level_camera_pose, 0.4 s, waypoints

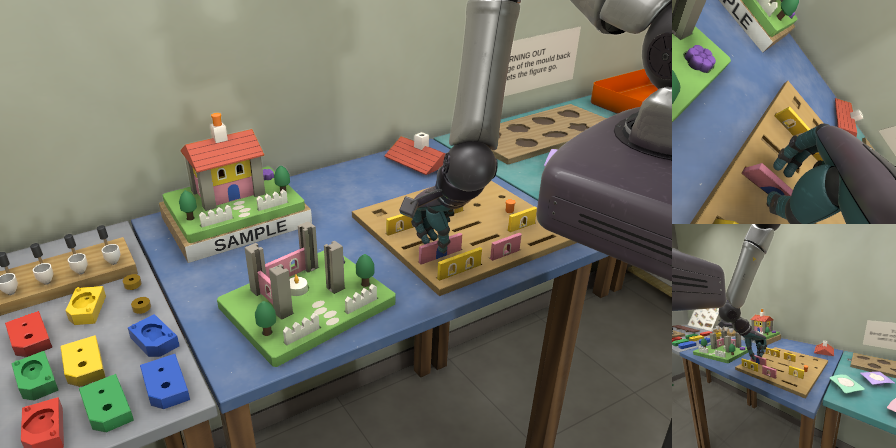R 155 635 963, 18 98 9, -47 1 88, 24, tips 15 27 125, 24 66 126, 6 66 125, -10 40 66, -21 39 59. Base. Camera 671, -2 52 85, 100 4 0
R539659491518598509453501588024t500500500i500500500m500500500r500500500l500500500 B500500500

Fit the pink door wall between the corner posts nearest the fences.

R539659491519598509453501588011t500507500i500493500m500494500l500500501 B500501500
